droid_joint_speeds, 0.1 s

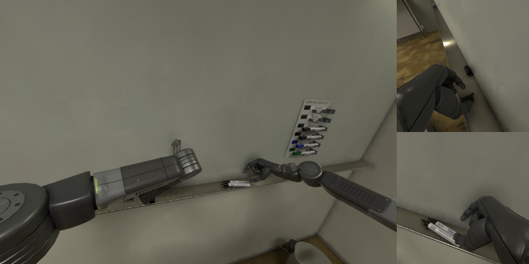R joints 111 79 -100 85 134 -29 -15, 625 -421 856, 31 52 -80, 93 -1 36, 17, tips 15 24 124, 15 70 126, 6 43 74, -10 40 66, -21 39 60. L joints 113 -5 -96 65 64 -114 159, 629 -2 845, 41 -1 -91, -2 -100 0, 17, tips 15 -25 124, 16 -69 125, 7 -44 74, -10 -40 66, -21 -39 59. Torso joints 124. Base. Head -17 6. Camera 225 -30 1232, 89 -29 -35, -28 -96 7

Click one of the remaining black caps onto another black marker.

[0.00, 0.00, 0.00, 0.00, 0.00, 0.00, 0.00, 0.82, 0.000, 0.000, 0.000, 0.000, 0.000, 0.000, 0.000, 0.000, 0.000, 0.000, 0.000, 0.000, 0.000, 0.000, 0.000, -0.11, -0.08, -0.02, -0.15, -0.03, -0.02, 0.09, 0.83, 0.000, 0.000, 0.000, 0.000, 0.000, 0.000, 0.000, 0.000, 0.000, 0.000, 0.000, 0.000, 0.000, 0.000, 0.000, 0.000, 0.000, 0.000, 0.00, 0.00, 0.00]
